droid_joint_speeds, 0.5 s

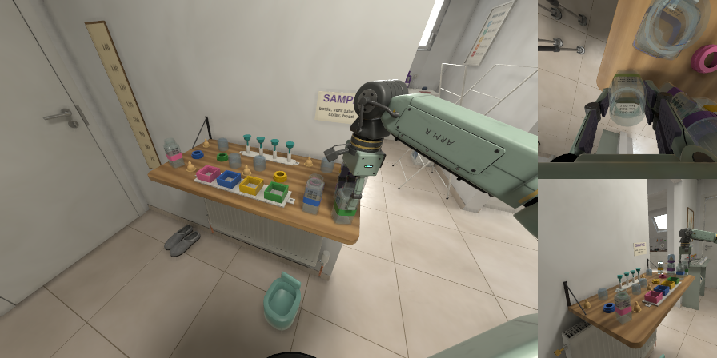R joints 67 116 -71 101 -60 101 -64, 661 -72 88, 0 0 -100, 97 26 0, 49. Torso joints 618. Base. Camera 240 26 405, 79 24 -57, 29 -96 0

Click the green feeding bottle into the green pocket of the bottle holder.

[0.00, 0.03, 0.15, 0.01, 0.08, 0.11, 0.16, 0.67, 0.002, 0.000, 0.000, 0.000]
